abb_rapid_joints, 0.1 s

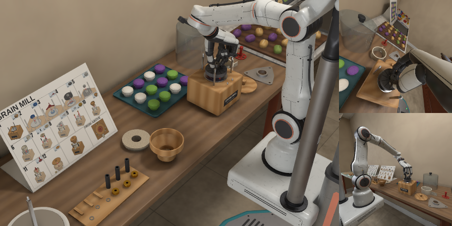R joints 5 2 113 -63 83 81, 505 -173 196, -1 1 -100, -8 -100 -1, 19, tips 21 47 177, 34 88 178, 9 87 178, -14 57 93, -31 55 84. Torso joints 456. Base. Camera -419 1211 1275, 50 -59 -63, -76 -65 1
MoveAbsJ [5.2,1.9,113.5,-63.2,82.8,81.2], vmax, fine, tool0;
g_MoveTo 19.2;
Set_thumb [21.2,46.7,176.6];
Set_index [34.2,87.7,177.9];
Set_middle [9.1,86.6,177.7];
Set_ring [-14.0,56.9,93.4];
Set_little [-30.5,55.5,84.3];
Set_torso [455.7];
Set_base [0.0,0.0,0.0];

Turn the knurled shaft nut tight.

MoveAbsJ [5.5,9.8,104.1,-64.7,99.6,90.0], vmax, fine, tool0;
g_MoveTo 1.3;
Set_thumb [24.8,76.3,165.7];
Set_index [31.2,73.0,172.9];
Set_middle [8.0,73.0,171.8];
Set_ring [-14.0,57.3,89.9];
Set_little [-29.5,56.4,80.9];
Set_base [0.2,0.0,0.0];
